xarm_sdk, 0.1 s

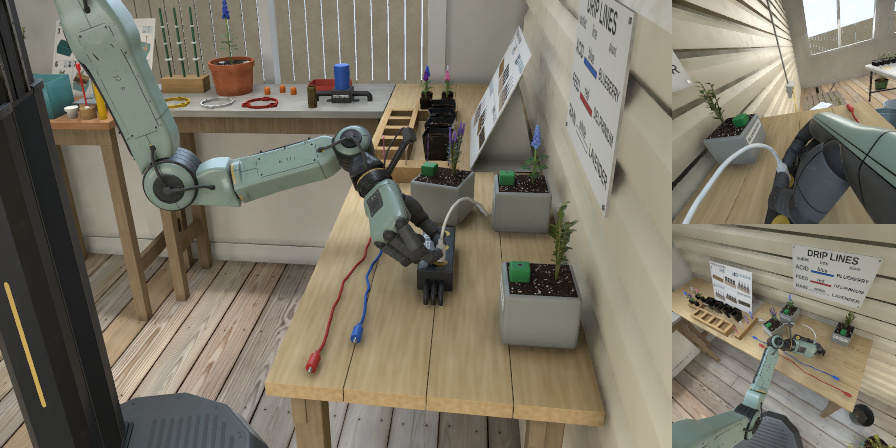R 633 -226 864, 69 -32 -65, -42 -91 0, 3, tips 25 40 129, 24 69 131, 8 54 76, -14 52 67. Base. Camera 384 -1158 1385, 7 90 -43, 99 -10 -5
arm.set_servo_cartesian([633.1, -225.8, 864.3, -179.6, -49.8, -25.4])
arm.set_gripper_position(20)
arm.move_thumb(24.6, 39.6, 128.5)
arm.move_index(24.2, 69.0, 131.4)
arm.move_middle(8.2, 53.9, 75.9)
arm.move_ring(-13.7, 51.7, 67.3)
base.move(0.0, 0.0, 0.0)

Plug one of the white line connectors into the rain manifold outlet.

arm.set_servo_cartesian([633.2, -226.0, 862.2, -179.6, -49.6, -25.4])
arm.set_gripper_position(0)
arm.move_thumb(25.0, 52.8, 122.2)
arm.move_index(26.3, 56.8, 125.3)
arm.move_middle(8.2, 53.9, 75.4)
arm.move_ring(-13.7, 51.6, 67.4)
